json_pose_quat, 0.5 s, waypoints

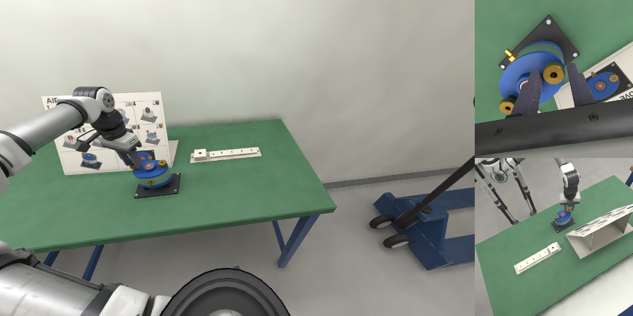R 717 273 134, 0 -1 -100, 48 88 0, 35. Camera 252 -13 547, 72 -12 -69, -16 -99 0
{"arm": {"position": [0.717, 0.273, 0.134], "rotation": [0.001, 0.250, 0.968, -0.002], "gripper": 0.035}}

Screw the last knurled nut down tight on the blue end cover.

{"arm": {"rotation": [0.001, 0.250, 0.968, -0.003], "gripper": 0.000}}
